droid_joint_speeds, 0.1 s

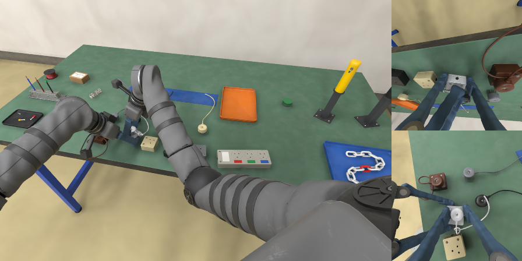R joints 41 -9 2 77 147 122 -78, 686 -103 45, 31 30 -90, 67 -74 -2, 33. L joints 64 9 -71 65 87 -73 9, 664 -80 23, 24 -44 -87, 88 48 0, 48. Camera 90 -40 607, 60 -34 -72, -50 -87 0

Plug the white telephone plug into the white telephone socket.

[0.00, 0.00, 0.00, 0.00, 0.00, 0.00, 0.00, 0.65, 0.00, 0.00, 0.00, 0.00, 0.00, 0.00, 0.00, 0.49]
